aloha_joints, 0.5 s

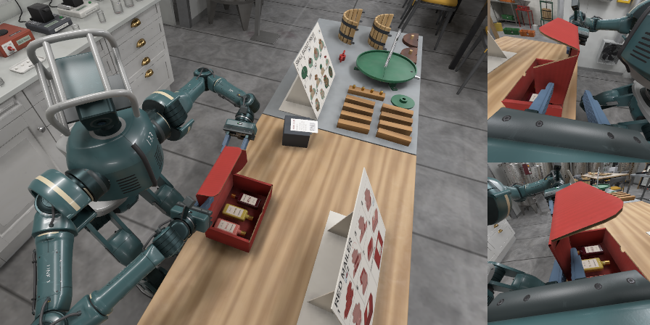R joints 74 45 -76 124 -62 34 -44, 335 45 935, -12 93 -34, 98 17 10, 9. L joints 119 112 -115 131 -35 63 -75, 294 245 940, 20 -92 -35, -98 -17 -10, 56. Torso joints 250. Base. Camera 702 -343 1706, -34 56 -75, 85 52 0
[2.081, 1.949, -2.007, 2.286, -0.604, 1.098, -1.303, 0.51, 1.296, 0.785, -1.334, 2.164, -1.090, 0.600, -0.764, 0.08, 0.250, 0.000, 0.000, 0.000]

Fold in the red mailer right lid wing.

[2.041, 1.735, -2.077, 2.367, -0.621, 0.784, -1.269, 0.25, 1.291, 0.778, -1.328, 2.157, -1.073, 0.624, -0.786, 0.00, 0.249, 0.000, 0.000, 0.000]
